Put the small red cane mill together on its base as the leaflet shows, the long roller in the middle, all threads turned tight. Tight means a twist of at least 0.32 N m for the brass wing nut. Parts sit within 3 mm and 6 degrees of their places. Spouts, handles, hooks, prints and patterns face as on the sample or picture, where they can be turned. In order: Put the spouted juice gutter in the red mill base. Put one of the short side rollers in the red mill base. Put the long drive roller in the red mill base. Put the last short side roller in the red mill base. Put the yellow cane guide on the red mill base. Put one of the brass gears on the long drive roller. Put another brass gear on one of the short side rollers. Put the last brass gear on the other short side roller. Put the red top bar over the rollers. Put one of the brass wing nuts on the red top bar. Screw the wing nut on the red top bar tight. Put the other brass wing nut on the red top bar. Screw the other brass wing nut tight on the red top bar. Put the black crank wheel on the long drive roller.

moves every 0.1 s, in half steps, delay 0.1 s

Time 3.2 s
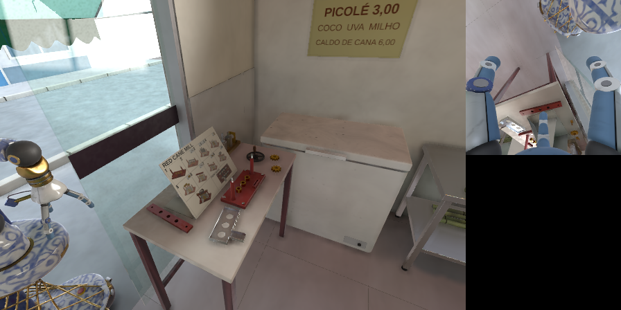C532 R348640384500600500488500599142t500418647i571541647m429541647e267569385

hold
E490502
E465508
E431515
E400522
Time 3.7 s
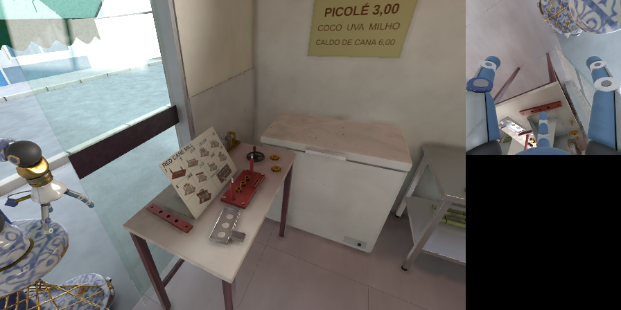C532 R348640384500600500488500599142t500418647i571541647m429541647e267569385

E382526
E382526
E400522
E434515
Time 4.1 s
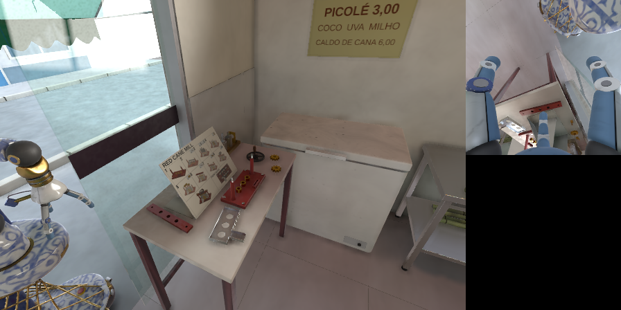C532 R348640384500600500488500599142t500418647i571541647m429541647e267569385

hold
hold
hold
hold
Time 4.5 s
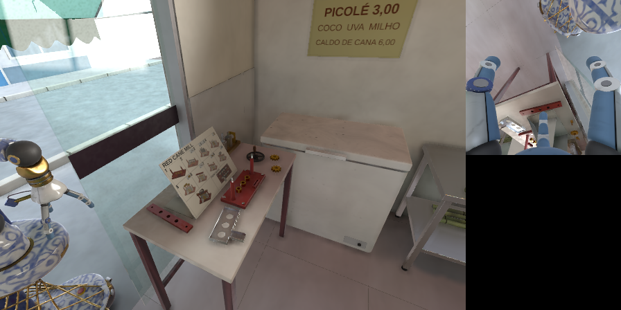C532 R348640384500600500488500599142t500418647i571541647m429541647e267569385

hold
hold
hold
R500496500
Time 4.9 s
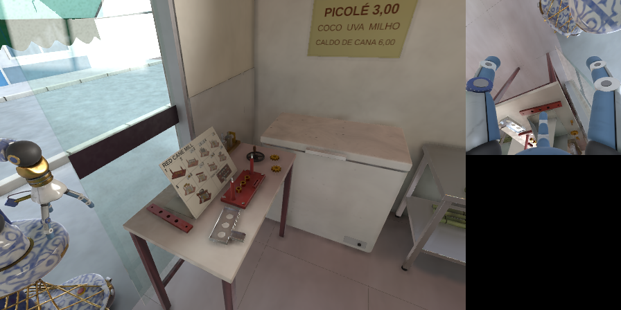C532 R348640384500600500488500599142t500418647i571541647m429541647e267569385

R500486500e500486500
R500472500e500472500
R500462500e500462500
R500454500e500460500
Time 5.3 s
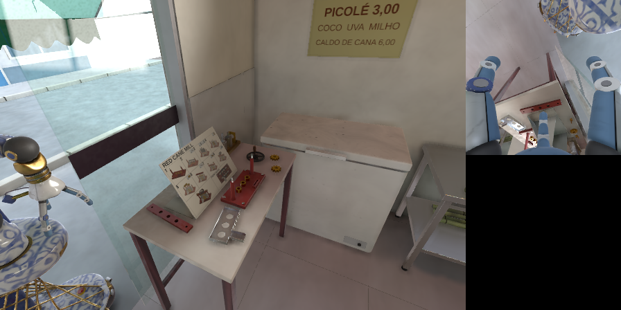C532 R348636384500600500488500599142t500418647i571541647m429541647e267566385

R500448500e500458500
R500452500e500458500
R500458500e500458500
R500460500e500458500
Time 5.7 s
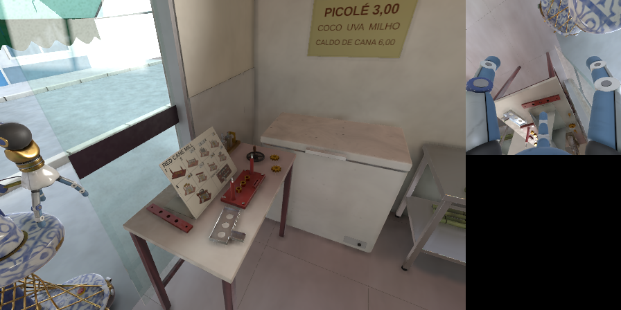C532 R348626384500600500488500599142t500418647i571541647m429541647e266557385

R500458500e500458500
R500458500e500458500
R500456500e500458500
R500460500e500458500
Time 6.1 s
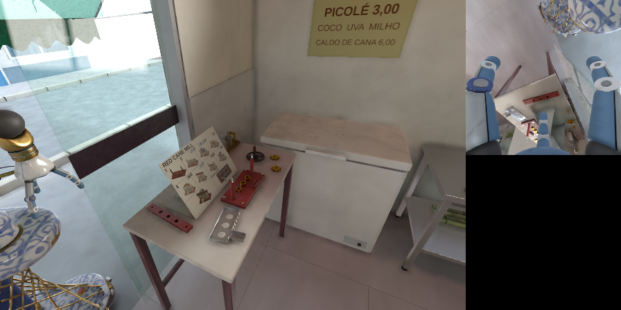C532 R348617384500600500488500599142t500418647i571541647m429541647e266548385

R500462500e500458500
R500460500e500458500
R500456500e500458500
R500456500e500458500
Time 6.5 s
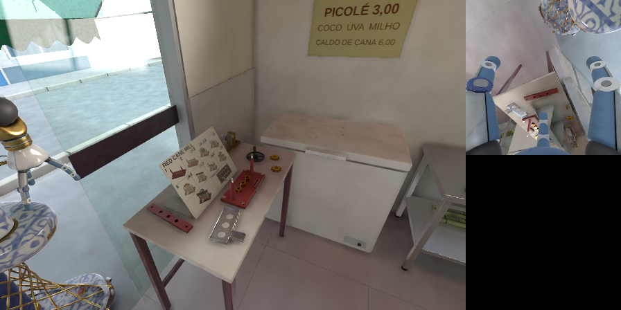C532 R348608384500600500488500599142t500418647i571541647m429541647e267539385

R500458500e500458500
R500460500e500460500
R500460500e500460500
R500466500e500460500
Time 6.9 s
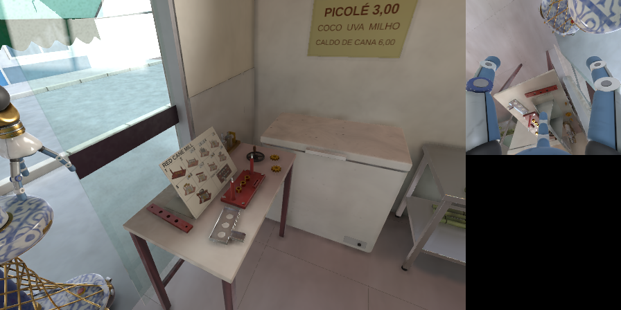C532 R348599384500600500488500599142t500418647i571541647m429541647e267530385

R500478500e501464501
R501490499e501480501
hold
R499498499
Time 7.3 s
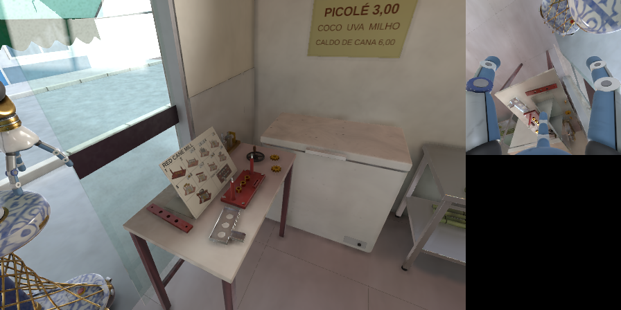C532 R348595384500600500488500599142t500418647i571541647m429541647e267523385

hold
hold
hold
B501499500
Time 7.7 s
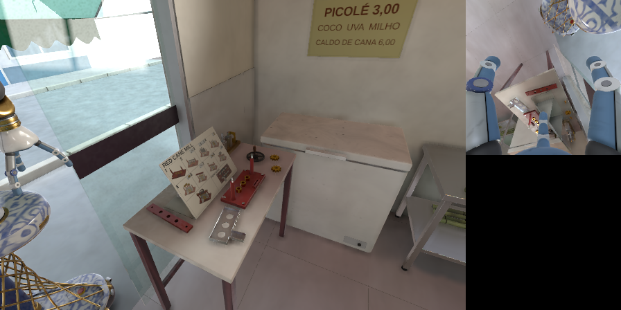C532 R348595383500600500488500599142t500418647i571541647m429541647e267523385

B504497500
B507495500
R503500500 B511493501
B514490501
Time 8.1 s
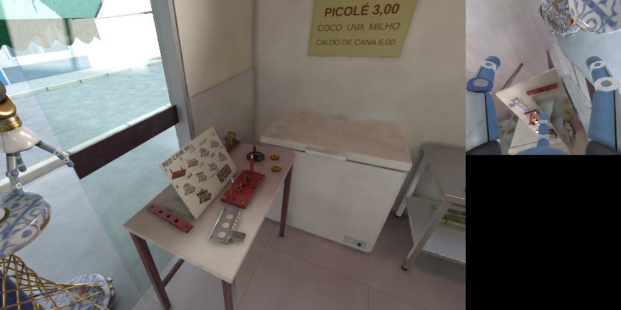C532 R350595382500600500488500599142t500418647i571541647m429541647e268523384

B517487501
B520485501
B523484502
B526482502
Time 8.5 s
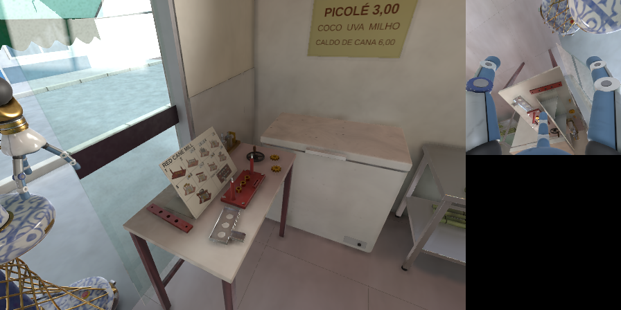C532 R358595378500600500488500599142t500418647i571541647m429541647e276523380

B529479502
B531477502
B534475502
B536474502
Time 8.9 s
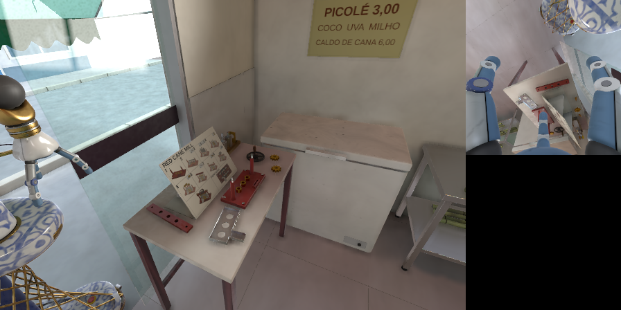C532 R372595371500600500487500599142t500418647i571541647m429541647e289523373

B539472502
B540471502
B543469503
B545467503
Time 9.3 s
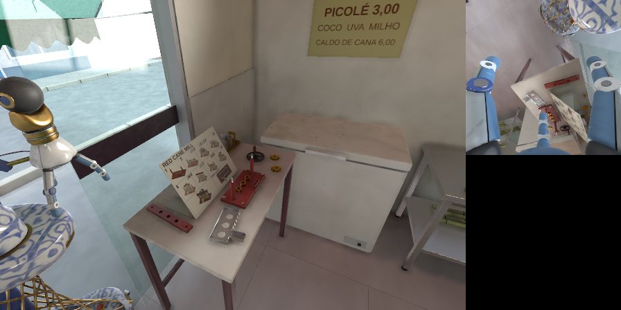C532 R390595362500600500487500599142t500418647i571541647m429541647e307523364

B547466503
B547466503
B548466503
B550464503
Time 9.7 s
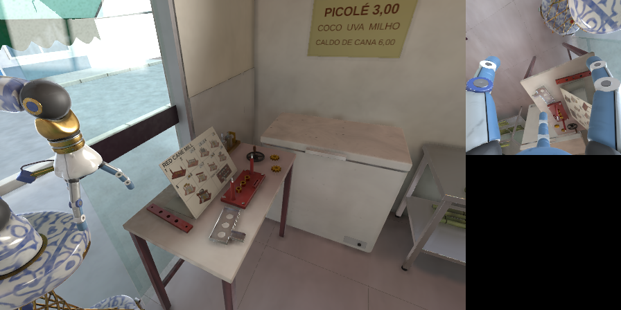C532 R412595351500600500486500599142t500418647i571541647m429541647e329523352

B551463503
B551463503
B551463503
B552463503
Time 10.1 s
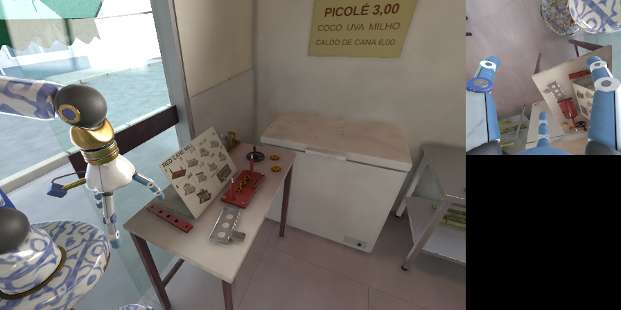C532 R436595339500600500485500599142t500418647i571541647m429541647e352523340

B551463503
B552463503
B551463503
B550464503
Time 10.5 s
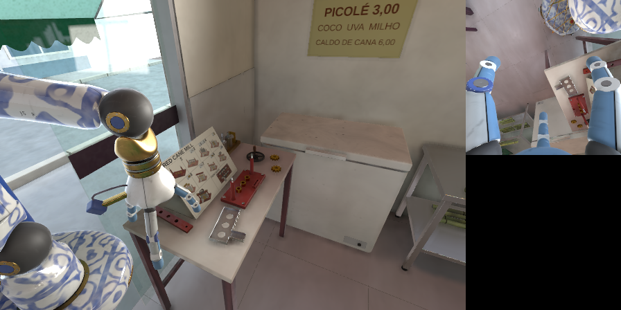C532 R461595328500600500484500599142t500418647i571541647m429541647e377523327

B549464503
B549465503
B547466503
B545467503
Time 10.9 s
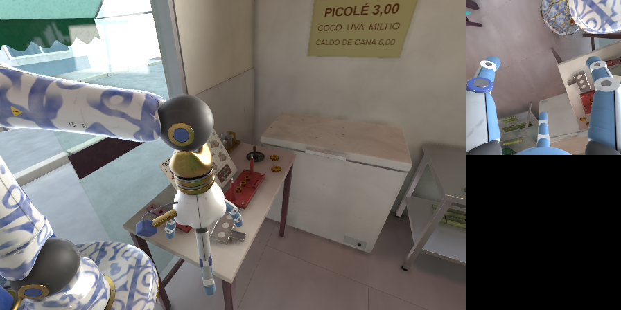C532 R485595317500600500483500599142t500418647i571541647m429541647e401523316

B544468503
B542470503
B541471503
B538473502
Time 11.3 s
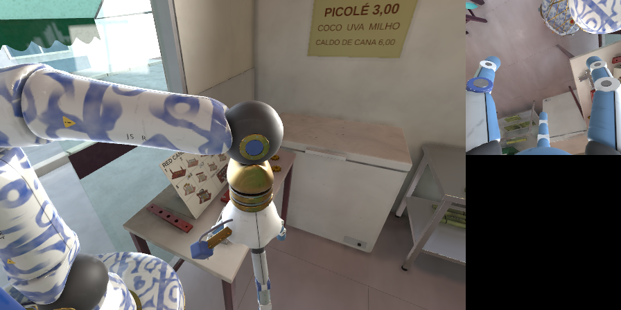C532 R505595308500600500482500598142t500418647i571541647m429541647e422523305

B535475502
B532476502
B531477502
B528480502
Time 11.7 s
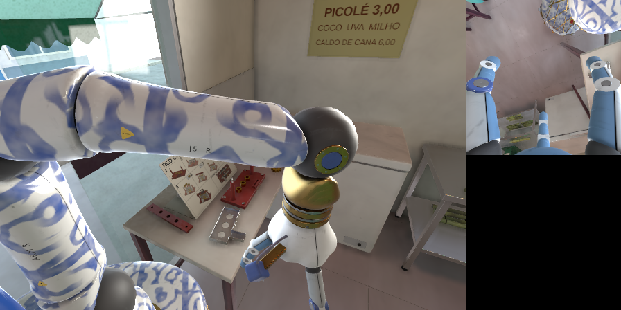C532 R522595300500600500481500598142t500418647i571541647m429541647e439523297

B525482501
B521484501
B519486501
B516489501
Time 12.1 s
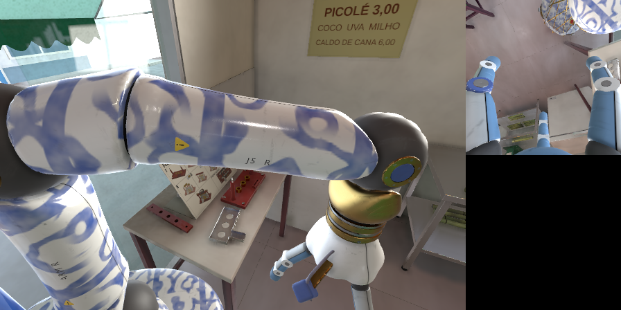C532 R533595295500600500481500598142t500418647i571541647m429541647e451523292

B513491501
B509493501
B506496500
B503498500
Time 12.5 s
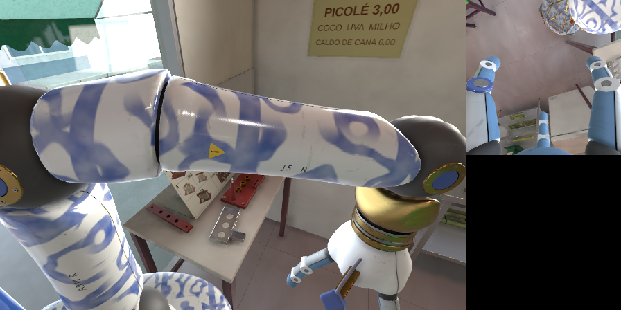C532 R539595293500600500481500598142t500418647i571541647m429541647e458523289

B502499503
B504497508
B508494515
B513491522
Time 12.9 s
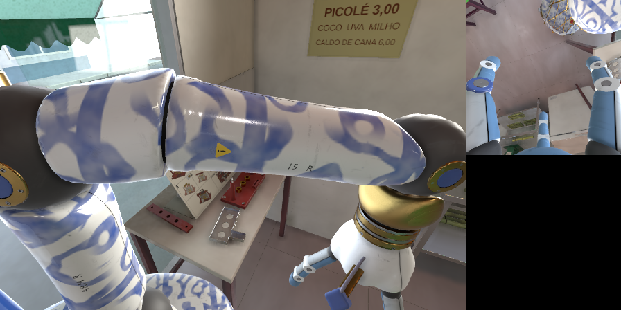C532 R540595294500600500479500598142t500418647i571541647m429541647e459523288

B517488529
B520486536
B524484542
B527481548
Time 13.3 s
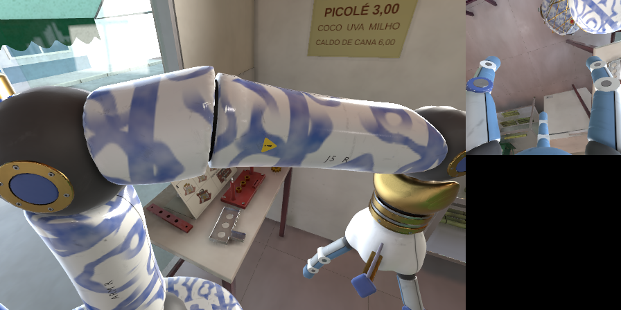C532 R548595299500600500470500595142t500418647i571541647m429541647e467523286

B530479553
B534478560
B537477563
B539475567
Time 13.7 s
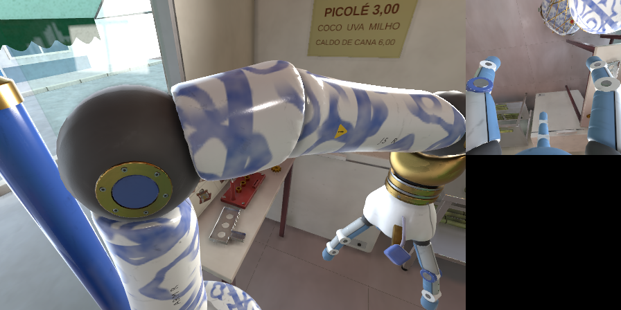C532 R560595311500600500455500589142t500418647i571541647m429541647e481523285

B541473572
B543472576
B546470580
B547470582
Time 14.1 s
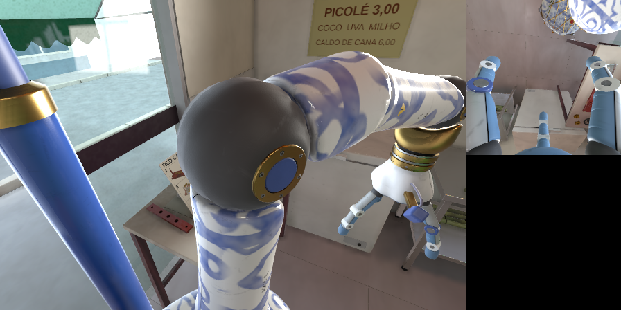C532 R572595329500600500436500577142t500418647i571541647m429541647e500523287

B548470582
B549469584
B550469586
B549469585
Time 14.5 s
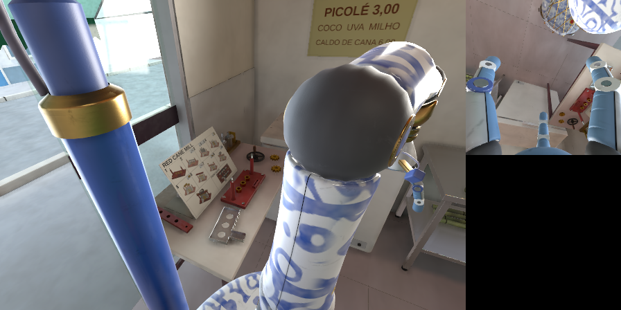C532 R580595353500600500419500559142t500418647i571541647m429541647e522523293

B549469584
B549469584
B547470581
B546471580
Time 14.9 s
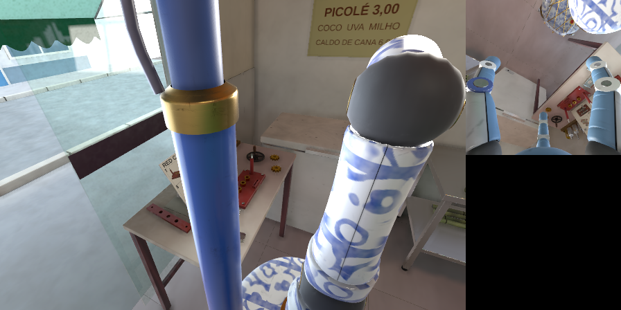C532 R583595378500600500407500536142t500418647i571541647m429541647e541523306

B545472578
B543472575
B540474569
B538475566
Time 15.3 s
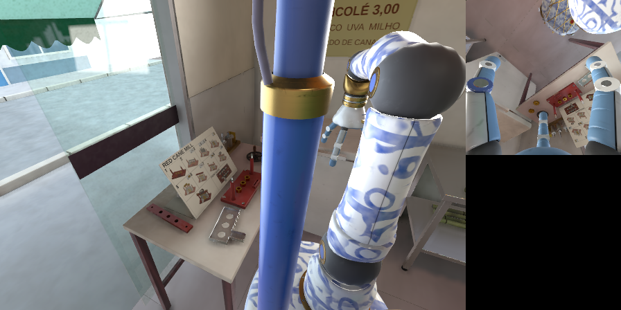C532 R580595401500600500401500514142t500418647i571541647m429541647e555523321

B535477562
B532478557
B529480551
B526482545
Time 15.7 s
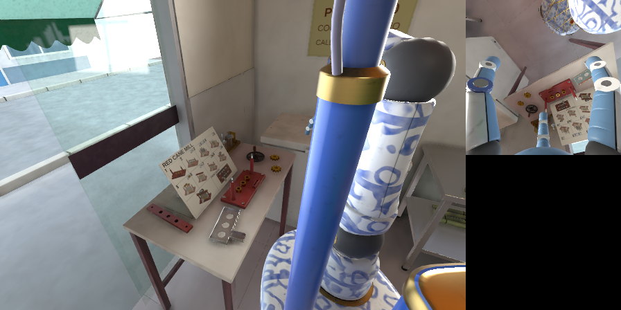C532 R573595418500600500400500496142t500418647i571541647m429541647e564523336

B522485539
B518488533
B515490526
B511492519
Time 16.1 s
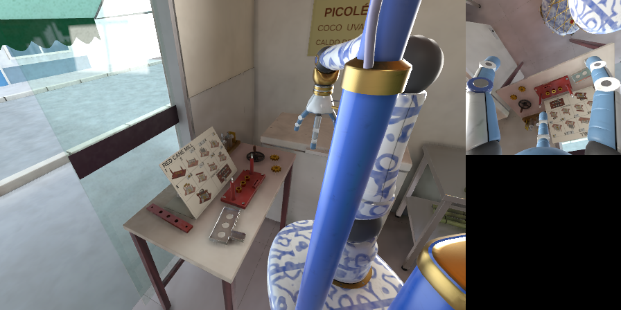C532 R568595428500600500401500485142t500418647i571541647m429541647e568523346

B507495512
hold
B503497504
B506492508
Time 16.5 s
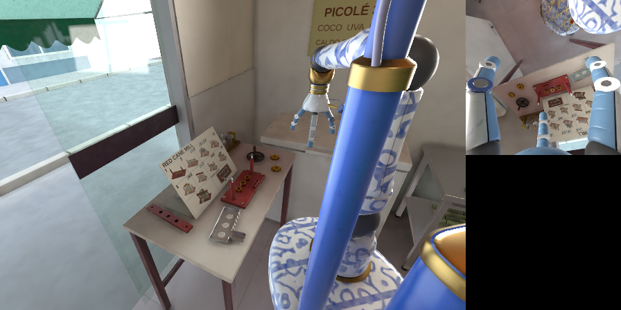C532 R566595430500600500402500482142t500418647i571541647m429541647e569523349

B512486516
B518480522
B524474529
B529469535
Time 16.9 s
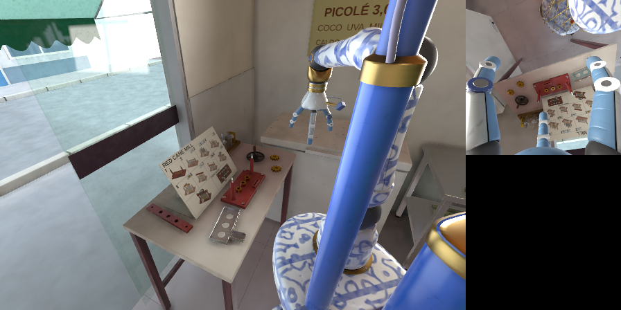C532 R566595437500600500403500477142t500418647i571541647m429541647e573523355

B533465540
B537461545
B541457550
B545454553
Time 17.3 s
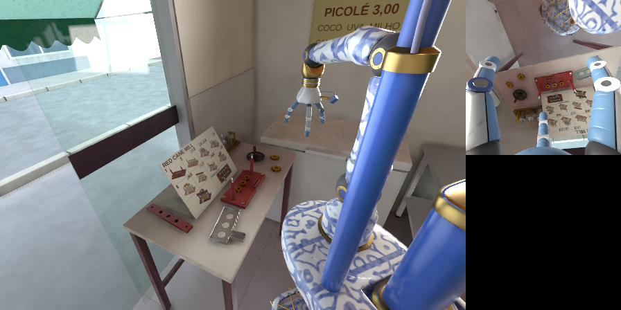C532 R566595453500600500406500465142t500418647i571541647m429541647e582523371

B547451555
B549450558
B549449560
B550449560
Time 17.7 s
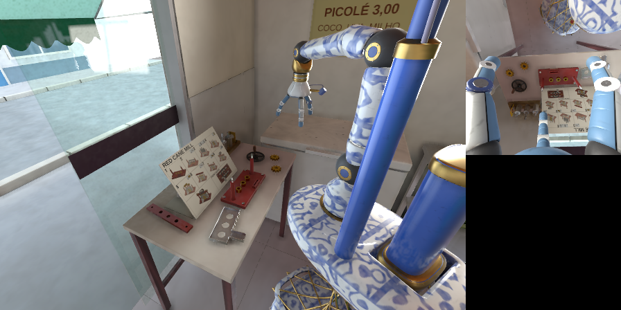C532 R562595475500600500414500450142t500418647i571541647m429541647e591523397

B550448559
B548450557
B546452556
B544454553
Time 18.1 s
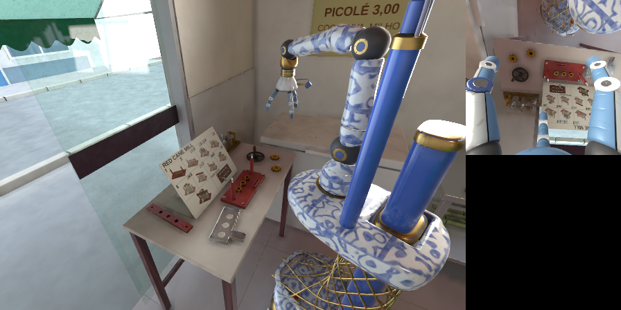C532 R554595497500600500424500435142t500418647i571541647m429541647e596523425

B542457550
B538461545
B534465541
B529469535
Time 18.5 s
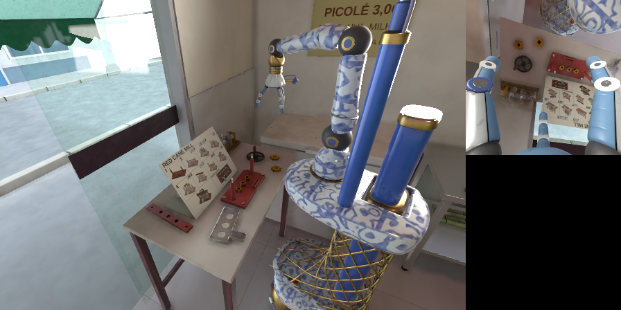C532 R544595513500600500434500425142t500418647i571541647m429541647e597523449

B523474529
B518479523
B513486516
B507492509
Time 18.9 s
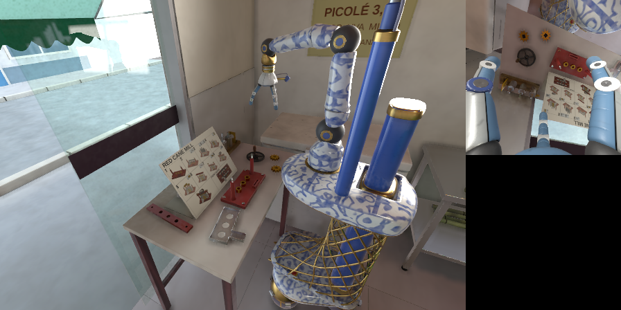C532 R537595521500600500440500420142t500418647i571541647m429541647e595523463

hold
hold
B501499501
B502498502
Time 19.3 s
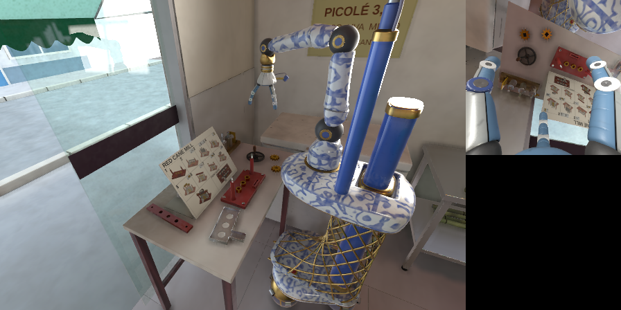C532 R537595522500600500441500419142t500418647i571541647m429541647e595523466

B503497503
B503497503
B504496504
B504495505
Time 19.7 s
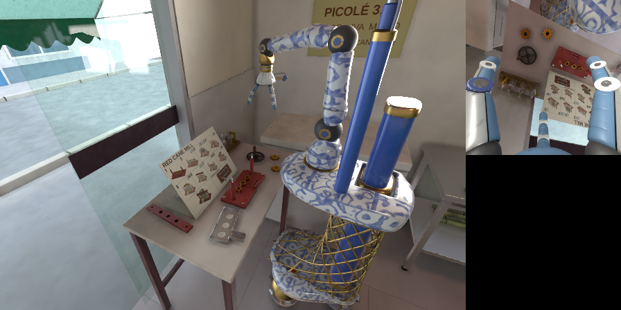C532 R536595523500600500442500419142t500418647i571541647m429541647e594523467

B504495506
B505494507
B506494507
B506493507
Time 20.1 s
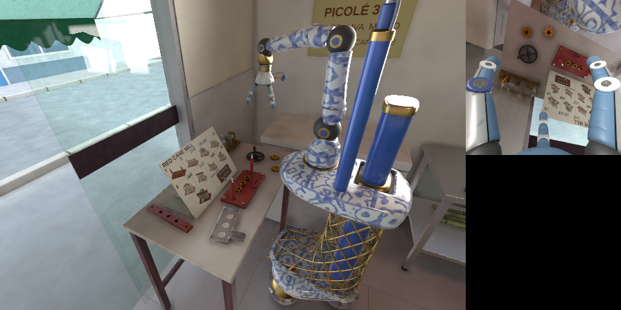C532 R534595525500600500443500418142t500418647i571541647m429541647e594523470

B506493508
B506493508
B507493508
B507492509
